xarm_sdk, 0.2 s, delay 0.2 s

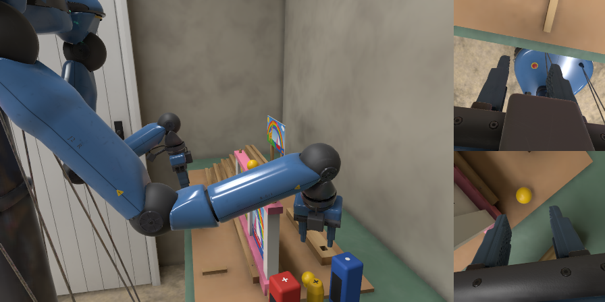R 638 -171 186, 17 30 -94, 86 -50 0, 48. L 336 235 174, 16 1 -99, 0 -100 -1, 48. Base. Camera 358 -724 581, 13 95 -29, 99 -14 -3
right.set_servo_cartesian([637.5, -171.3, 185.7, -180.0, -20.4, 59.9])
right.set_gripper_position(435)
left.set_servo_cartesian([336.0, 234.9, 173.7, -179.2, -9.4, 0.1])
left.set_gripper_position(430)
base.move(0.0, 0.0, 0.0)

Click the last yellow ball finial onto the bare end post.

right.set_servo_cartesian([636.0, -145.6, 90.4, -180.0, -20.2, 59.9])
left.set_servo_cartesian([335.4, 235.0, 173.9, -179.2, -9.4, 0.1])
base.move(0.0, -0.1, 0.0)
